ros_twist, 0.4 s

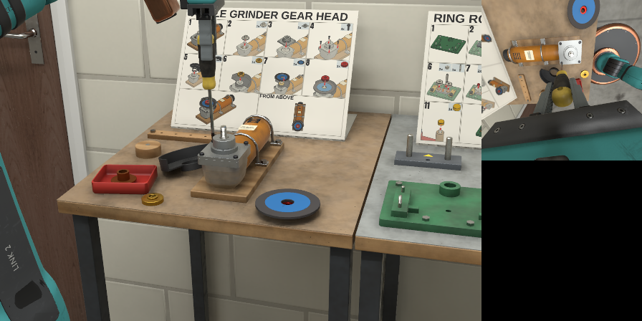R 411 -231 260, 0 0 -100, -100 9 0, 31. Camera -780 -347 532, 92 5 -38, 4 -100 -3

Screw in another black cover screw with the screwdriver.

twist: {linear: {x: 0.002, y: 0.002, z: -0.001}, angular: {x: 0.00, y: 0.01, z: -1.95}}
gripper: {position: 0.022}
